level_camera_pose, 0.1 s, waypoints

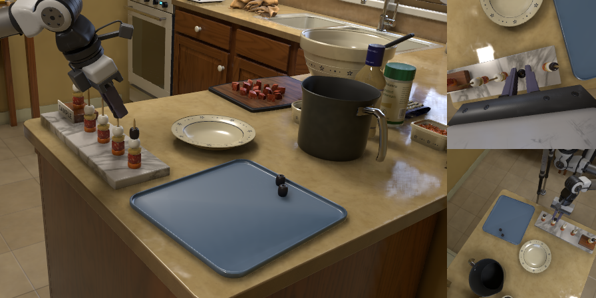R -183 350 938, 38 88 28, 60 0 -80, 17. Camera 466, 3 41 91, 100 -7 0
R454588485538588528560500420017

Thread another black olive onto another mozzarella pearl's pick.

R454593485537589527560500420014
